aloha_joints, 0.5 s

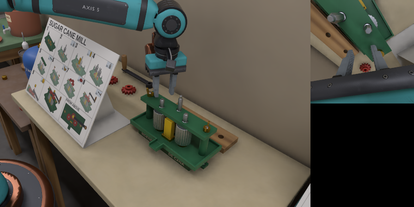R joints 31 6 94 0 80 -103, 628 -340 147, 0 1 -100, -95 32 0, 40. Base. Camera 172 -875 591, 51 64 -57, 80 -60 4
[0.542, 0.110, 1.639, 0.009, 1.389, -1.793, 0.36, 0.000, 0.000, 0.000]

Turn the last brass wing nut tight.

[0.522, 0.055, 1.704, 0.001, 1.379, -1.788, 0.36, 0.000, 0.000, 0.000]
